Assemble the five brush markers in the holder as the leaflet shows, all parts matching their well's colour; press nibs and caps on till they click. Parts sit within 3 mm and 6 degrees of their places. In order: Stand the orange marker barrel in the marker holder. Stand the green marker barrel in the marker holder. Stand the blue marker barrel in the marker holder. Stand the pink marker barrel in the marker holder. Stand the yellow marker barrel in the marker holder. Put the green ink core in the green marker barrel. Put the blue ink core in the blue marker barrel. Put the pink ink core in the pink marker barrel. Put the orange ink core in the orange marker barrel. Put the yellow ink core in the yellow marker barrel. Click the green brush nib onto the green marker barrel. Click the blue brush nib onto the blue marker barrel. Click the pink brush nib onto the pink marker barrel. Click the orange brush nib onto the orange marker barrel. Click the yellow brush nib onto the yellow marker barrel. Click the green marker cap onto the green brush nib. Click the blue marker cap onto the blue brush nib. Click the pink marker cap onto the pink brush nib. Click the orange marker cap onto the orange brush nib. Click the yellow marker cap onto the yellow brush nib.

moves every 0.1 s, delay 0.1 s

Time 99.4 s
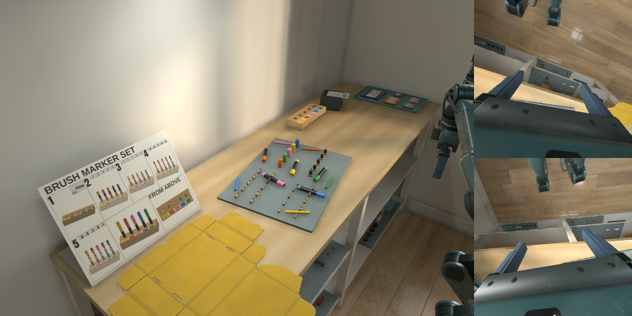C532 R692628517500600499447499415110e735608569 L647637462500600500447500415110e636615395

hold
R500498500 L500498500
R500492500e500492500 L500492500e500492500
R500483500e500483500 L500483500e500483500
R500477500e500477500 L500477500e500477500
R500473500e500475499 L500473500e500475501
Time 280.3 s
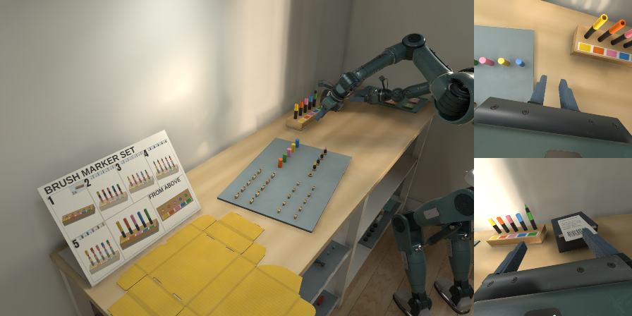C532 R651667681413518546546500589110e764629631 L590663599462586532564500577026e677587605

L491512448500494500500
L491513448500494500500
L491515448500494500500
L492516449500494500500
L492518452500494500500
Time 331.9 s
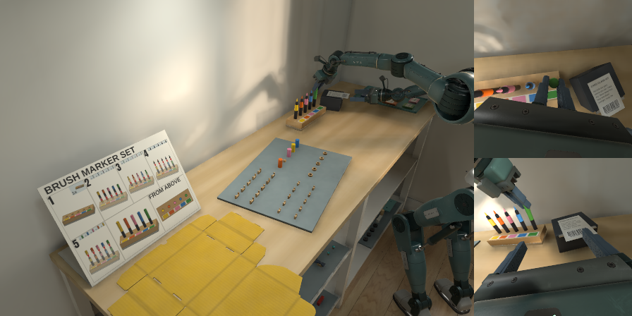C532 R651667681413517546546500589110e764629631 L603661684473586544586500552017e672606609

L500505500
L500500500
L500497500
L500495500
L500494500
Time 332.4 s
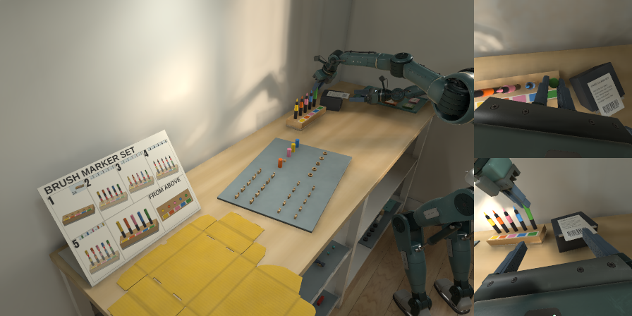C532 R651668681413518546546500589110e764629631 L603660684474586543586500552017e672606608

hold
hold
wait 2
L500502500
L500504500
L500505500
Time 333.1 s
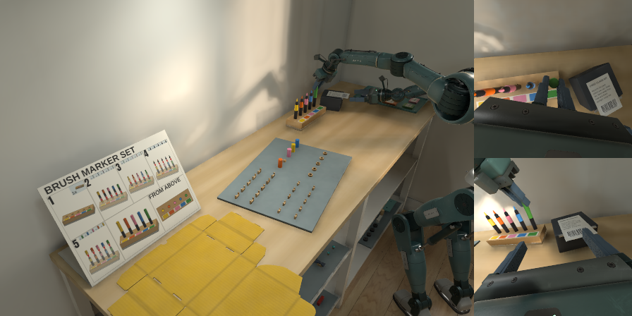C532 R651667681413518546546500589110e764629631 L603659684474586543585500552017e672606608

L500503500500500500514
L500501500500500500513
hold
hold
hold
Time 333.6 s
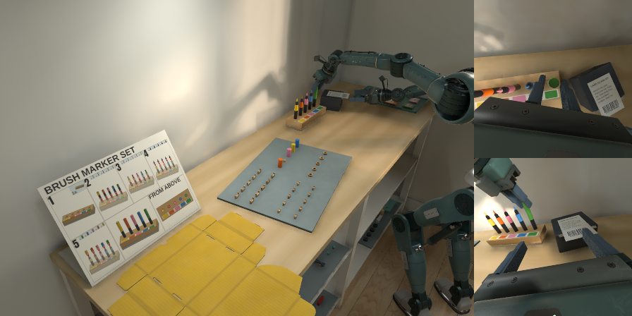C532 R651667681413518546546500589110e764629631 L603660684474586543586500552030e671606608

hold
L501495498e502493500
L501489495e505488500
L499481488500499500500e511482499
L496478478500497500500
L490482466500495500500
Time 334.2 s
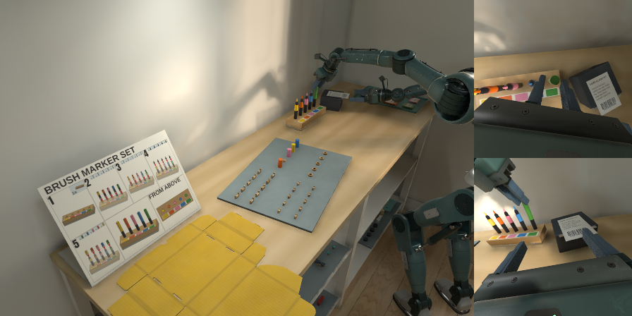C532 R651667681413518546546500589110e764629631 L603656682473586543585500552030e674602608

L485490456500494500500
L481499449499493500500
L479504447499492500500e504487497
L478508447500491500500e498489497
L478511447500491499500e494492497
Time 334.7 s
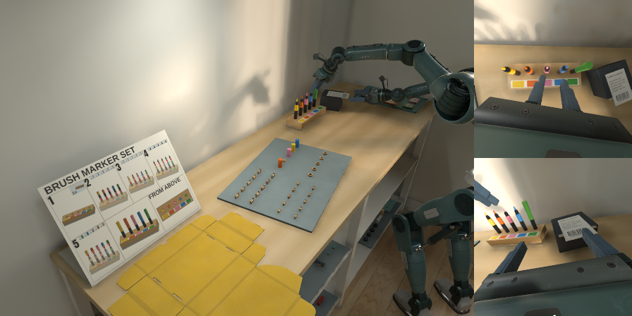C532 R651668681413518546546500589110e764629631 L595652659468586540579500562030e680593607

L478512447499491500500e491494497
L478514447499492500500
L479515448500492500500
L478515448500491500500
L478516448499491500500
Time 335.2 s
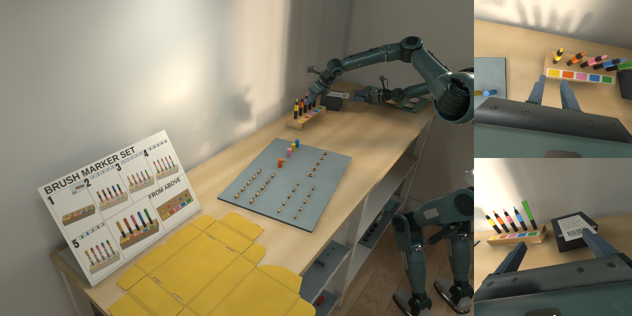C532 R651667681413518546546500589110e764629631 L583658631463586535568500573030e675590606

L479518449499492500500e475502494
L479520449500492500500e472502492
L479521450500492500500
L481523454500493500500
L483523459500493500500
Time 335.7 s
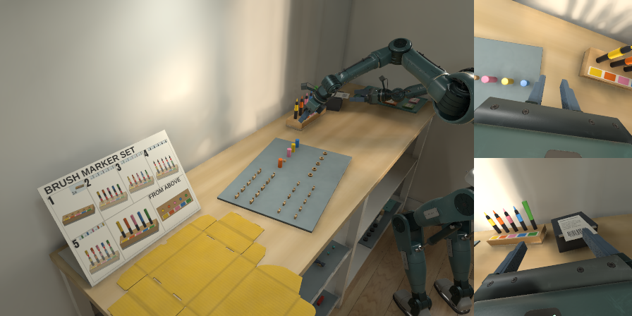C532 R651667681413518546546500589110e764629631 L572668603458586528556500583030e662591602

L488520470500495500500
L493515481500497500500
L497508492
hold
hold
